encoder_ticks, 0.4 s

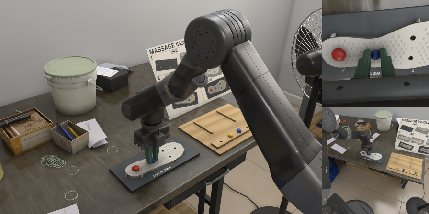R joints -24 56 72 0 52 7, 619 179 782, 0 0 -100, 30 -96 0, 16. Torso joints 405. Base. Camera -170 473 1473, 80 -33 -51, -38 -93 0
1774,2685,2867,2049,2638,2124,16,405,0,0,2048

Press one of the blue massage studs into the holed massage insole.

1774,2698,2866,2050,2627,2124,0,404,0,0,2048
